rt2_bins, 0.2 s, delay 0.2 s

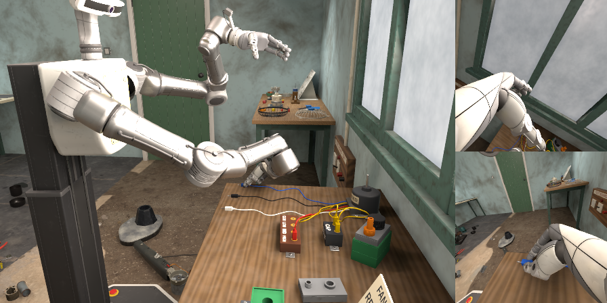R 539 161 15, -70 13 -70, 18 98 0, 0, tips 16 38 134, 18 59 136, 7 47 77, -11 43 69. L 625 105 513, 41 -77 -49, -89 -46 -3, 104, tips 9 10 133, 25 -112 135, 7 -113 135, -11 -113 131. Base. Camera 508 -1086 547, -3 95 -30, 100 3 -2

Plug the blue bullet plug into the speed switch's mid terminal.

0 132 111 146 125 113 128 255 126 116 136 125 139 137 128 128 127 128 128 127 128 128 128 128 128 128 0 128 128 128 128 128 128 128 128 128 128 128 128 128 128 128
